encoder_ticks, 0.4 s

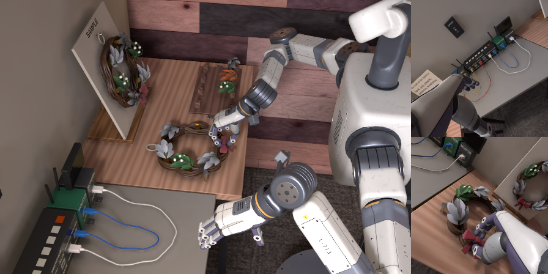R joints 59 53 -79 135 30 -85 81, 441 -153 57, 1 2 -100, 100 1 1, 17, tips 13 31 123, 23 62 124, 6 62 123, -10 43 56, -22 41 51. L joints -14 76 52 131 83 -96 30, 381 402 284, 0 0 -100, -100 0 0, 96, tips 15 12 123, 21 -106 124, 4 -106 125, -13 -107 122, -28 -104 102. Torso joints 659. Base. Camera 371 1054 1141, 8 -75 -66, -99 -12 1
2724,2651,1143,3588,2392,1081,2970,17,13,31,123,23,62,124,6,62,123,-10,43,56,-22,41,51,1888,2912,2637,3541,2995,959,2387,96,15,12,123,21,-106,124,4,-106,125,-13,-107,122,-28,-104,102,659,0,0,2048

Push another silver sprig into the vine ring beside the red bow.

2762,2652,1183,3611,2458,1043,2956,61,15,9,124,23,85,125,6,84,125,-10,42,64,-22,39,56,1888,2910,2637,3542,2994,959,2387,96,15,12,123,21,-106,124,4,-106,125,-13,-107,122,-28,-104,102,660,0,0,2048
